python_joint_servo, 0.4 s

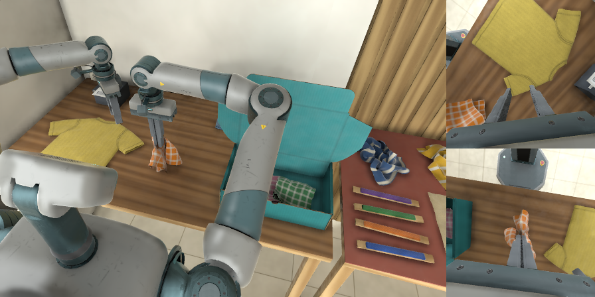R joints 111 9 -89 97 -69 92 -92, 517 63 162, 1 0 -100, 0 100 0, 2. L joints 120 42 -113 93 111 -87 1, 630 282 137, 0 0 -100, 71 71 0, 50. Torso joints 532. Base. Camera -126 -287 840, 70 15 -70, 24 -97 3
right.servo_j([1.939, 0.154, -1.556, 1.685, -1.211, 1.600, -1.605])
right.gripper.move(0.002)
left.servo_j([2.093, 0.730, -1.973, 1.626, 1.946, -1.517, 0.025])
left.gripper.move(0.050)
torso.move(0.532)
base.move(0.000, 0.000, 0.000)

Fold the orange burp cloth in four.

right.gripper.move(0.005)
left.servo_j([2.048, 0.704, -1.918, 1.535, 1.993, -1.549, -0.204])
